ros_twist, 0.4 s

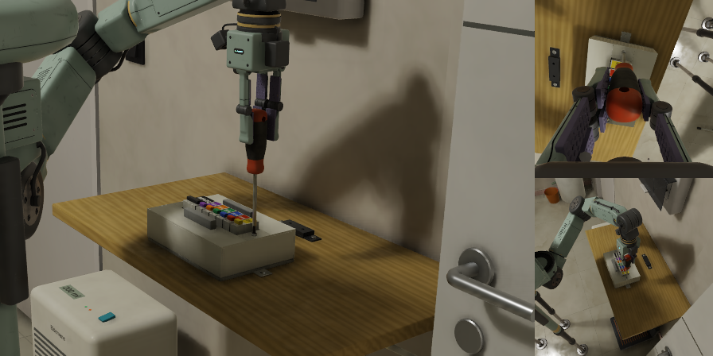R 542 -218 226, 0 0 -100, -99 15 0, 30. Base. Camera -564 -897 543, 82 49 -29, 52 -85 3

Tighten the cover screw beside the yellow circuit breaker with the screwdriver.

twist: {linear: {x: 0.003, y: 0.000, z: 0.000}, angular: {x: -0.01, y: 0.00, z: -2.16}}
gripper: {position: 0.020}
cmd_vel: {linear: {x: 0.000, y: 0.000}, angular: {z: 0.000}}
